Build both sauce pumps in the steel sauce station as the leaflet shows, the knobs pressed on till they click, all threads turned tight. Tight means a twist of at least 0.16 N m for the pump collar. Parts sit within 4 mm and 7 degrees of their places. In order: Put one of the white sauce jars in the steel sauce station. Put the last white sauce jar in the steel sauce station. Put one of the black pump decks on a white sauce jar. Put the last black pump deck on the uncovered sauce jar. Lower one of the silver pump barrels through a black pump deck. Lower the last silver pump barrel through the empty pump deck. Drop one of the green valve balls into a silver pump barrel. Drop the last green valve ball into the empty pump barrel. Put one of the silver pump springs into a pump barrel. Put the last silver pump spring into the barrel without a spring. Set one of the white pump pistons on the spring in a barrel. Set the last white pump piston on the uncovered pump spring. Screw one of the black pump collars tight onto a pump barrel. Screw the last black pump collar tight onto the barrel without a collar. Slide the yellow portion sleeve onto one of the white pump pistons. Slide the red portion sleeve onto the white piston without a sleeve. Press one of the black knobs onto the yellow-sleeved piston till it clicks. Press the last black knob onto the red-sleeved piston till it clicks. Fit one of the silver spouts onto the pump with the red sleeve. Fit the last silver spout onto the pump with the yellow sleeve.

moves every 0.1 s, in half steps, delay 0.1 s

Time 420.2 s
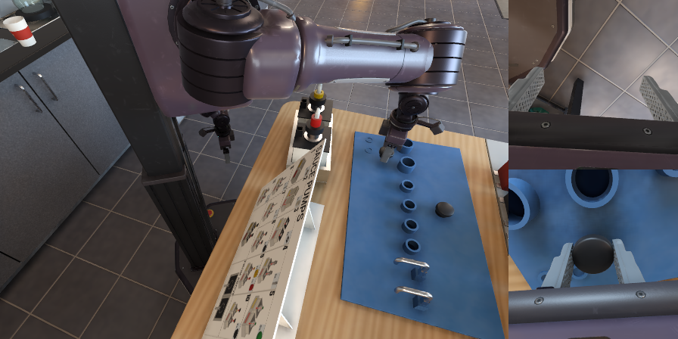C552 R599662394501600500456500410042e561551342 L460736464500600500482500598110e425603437

R473400511
R451398524
R428398535e501440489
R410398546499500502500e496438503
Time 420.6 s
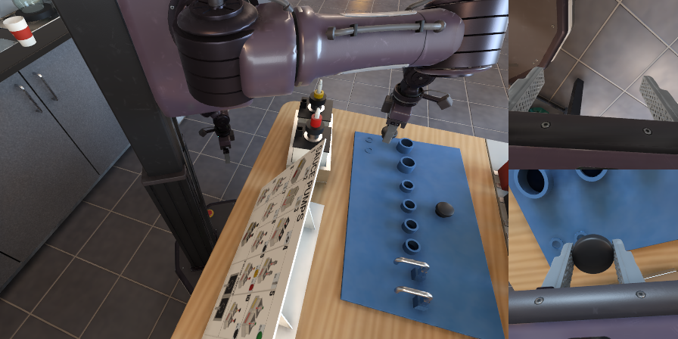C552 R593644397501600501456501410042e563542337 L460736464500600500482500598110e425603437

R397398555e491432520
R391402557e484424530
R390412556e479430539
R390428556e474436545
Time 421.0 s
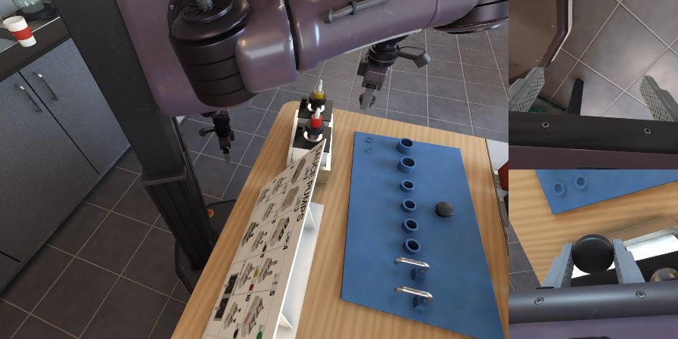C552 R569619409501600500456501410042e559522341 L460736464500600500482500598110e425603437

R398452552e473448549
R413474543e479474545
R435486531
R458494520
